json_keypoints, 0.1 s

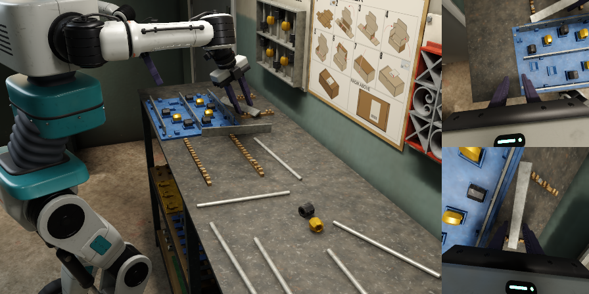R 629 -139 27, 35 -10 -93, 93 -12 36, 41. L 493 181 83, 34 -15 -93, -42 -91 0, 36. Base. Camera -365 -1151 552, 59 68 -43, 75 -67 -2
{"right": {"points": [586.7, -127.1, 138.4, 600.5, -135.6, 15.7, 656.7, -142.8, 37.6]}, "left": {"points": [452.6, 199.6, 194.6, 481.5, 155.8, 83.2, 504.9, 206.2, 83.3]}, "base": [0.0, 0.0, 0.000]}

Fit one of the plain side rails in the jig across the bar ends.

{"right": {"points": [587.4, -127.6, 136.5, 601.5, -136.0, 13.8, 657.7, -143.3, 35.8]}, "left": {"points": [452.6, 199.4, 194.7, 481.4, 155.7, 83.2, 504.9, 206.0, 83.4]}}
